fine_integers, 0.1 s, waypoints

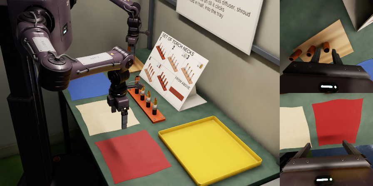R 400 -242 161, 0 0 -100, 49 -87 0, 110. L 380 534 86, -1 0 -100, -10 -99 0, 38. Base. Camera 550 -1287 970, -5 84 -54, 100 8 3
40011,-24221,16098,-30407,-7893,-11,11000,38028,53443,8618,31355,-1578,-94,3779,0,0,0

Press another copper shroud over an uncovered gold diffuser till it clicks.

39967,-24276,16124,-30403,-7889,-17,11000,37987,53385,6066,31396,-1681,-7,3779,62,19,-6
